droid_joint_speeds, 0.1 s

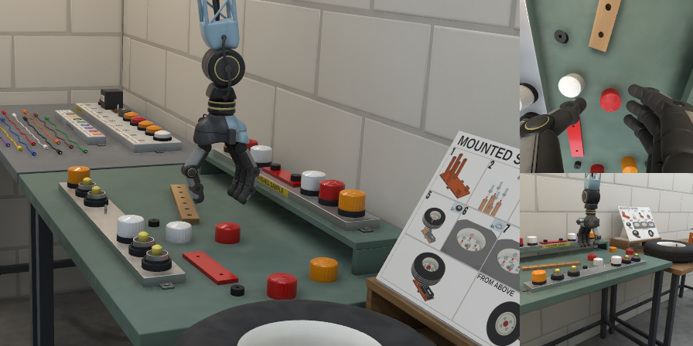R joints 6 73 -3 100 19 8 -11, 648 -91 953, 0 0 -100, 97 -26 0, 70, tips 0 -47 176, 30 45 178, 0 46 178, -30 45 178. Torso joints 934. Camera -478 -1518 1448, 64 73 -24, 76 -65 5

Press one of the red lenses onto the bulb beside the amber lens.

[0.12, 0.07, 0.00, -0.11, -0.06, 0.03, -0.06, 0.54, 0.000, 0.000, 0.000, 0.000, 0.000, 0.000, 0.000, 0.000, 0.000, 0.000, 0.000, 0.000, 0.000]
